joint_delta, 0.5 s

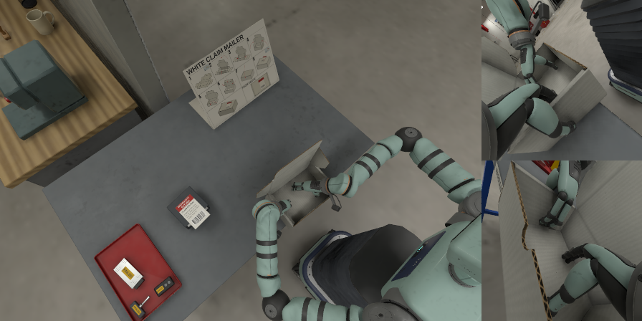R joints 82 37 -77 109 61 -78 89, 492 31 813, 3 1 -100, 85 52 3, 81, tips 13 -10 102, 18 89 104, 4 89 105. L joints 52 46 -27 96 119 -105 -18, 502 168 828, 0 6 -100, 7 100 7, 30, tips 14 -20 104, 17 -61 105, 4 -64 105. Torso joints 175. Base. Camera 462 416 1887, 27 -24 -93, -65 -76 0

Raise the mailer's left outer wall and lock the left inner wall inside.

R491497494490497514486491t495505500i500500500m501486502 L471498540477539517443479t500493499i500508499m499505500 T499 B500500500
